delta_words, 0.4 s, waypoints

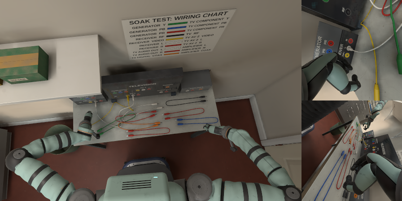R 334 1093 166, 8 91 40, -98 0 18, 8, tips 14 25 91, 15 54 92, 5 37 62. L -374 1168 221, -40 91 6, -14 0 -99, 8, tips 15 -25 90, 14 -55 92, 5 -36 62. Base. Camera 1218, 0 96 28, 100 0 0

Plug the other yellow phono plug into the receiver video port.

R right 0 close 1t500500500i500500500m500500500 L left 14 down 3 near 34 ccw 27 close 1t500500500i500500499m500500500
